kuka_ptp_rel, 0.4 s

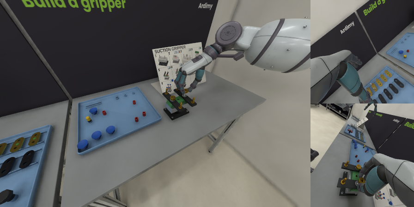R joints 140 73 -101 111 125 -65 -48, 623 -286 146, 1 4 -100, 16 99 4, 18, tips 21 38 153, 33 77 154, 8 77 155. L joints 45 82 37 115 88 -104 21, 505 547 357, 0 0 -100, -100 0 0, 119, tips 21 14 152, 30 -130 154, 6 -130 154. Torso joints 362. Base. Head -15 42. Camera 239 -22 439, 72 -19 -67, -26 -97 0

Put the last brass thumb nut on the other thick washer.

R: PTP_REL {A1 -0.95, A2 0.05, A3 -0.09, A4 0.07, A5 -0.27, A6 0.59, A7 -0.37}
R: GRIP(3.3)
